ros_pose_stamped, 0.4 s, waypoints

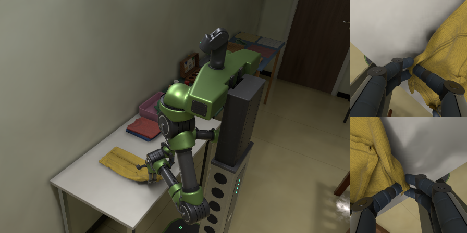R 247 -32 61, 1 0 -100, -53 -85 -1, 0, tips 0 -14 143, 12 1 145, -12 -2 144. L 262 99 59, 2 0 -100, 71 -70 1, 0, tips 0 14 144, 12 0 146, -12 -1 145. Base. Camera -406 1178 1328, 38 -74 -55, -86 -50 8
right_pose: {position: {x: 0.2472, y: -0.0324, z: 0.0607}, orientation: {x: -0.962, y: 0.273, z: -0.003, w: 0.003}}
right_gripper: {position: 0.0000}
right_thumb: {thumb_x: 0.0000, thumb_y: -0.0140, thumb_z: 0.1432}
right_index: {index_x: 0.0115, index_y: 0.0007, index_z: 0.1451}
right_middle: {middle_x: -0.0115, middle_y: -0.0017, middle_z: 0.1440}
left_pose: {position: {x: 0.2624, y: 0.0993, z: 0.0591}, orientation: {x: 0.922, y: 0.387, z: 0.008, w: 0.004}}
left_gripper: {position: 0.0000}
left_thumb: {thumb_x: 0.0000, thumb_y: 0.0140, thumb_z: 0.1438}
left_index: {index_x: 0.0115, index_y: -0.0002, index_z: 0.1465}
left_middle: {middle_x: -0.0115, middle_y: -0.0008, middle_z: 0.1453}
base: {forward: 0.0000, left: 0.0000, turn_left: 0.000}

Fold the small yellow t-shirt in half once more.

right_pose: {position: {x: 0.2809, y: -0.0336, z: 0.1085}, orientation: {x: -0.957, y: 0.290, z: 0.012, w: -0.008}}
right_thumb: {thumb_x: 0.0000, thumb_y: 0.0045, thumb_z: 0.1345}
right_index: {index_x: 0.0115, index_y: -0.0137, index_z: 0.1368}
right_middle: {middle_x: -0.0115, middle_y: -0.0135, middle_z: 0.1372}
left_pose: {position: {x: 0.2920, y: 0.0990, z: 0.1046}, orientation: {x: 0.917, y: 0.399, z: -0.008, w: -0.009}}
left_thumb: {thumb_x: 0.0000, thumb_y: -0.0056, thumb_z: 0.1344}
left_index: {index_x: 0.0115, index_y: 0.0176, index_z: 0.1368}
left_middle: {middle_x: -0.0115, middle_y: 0.0136, middle_z: 0.1373}
base: {forward: 0.0000, left: 0.0001, turn_left: 0.000}
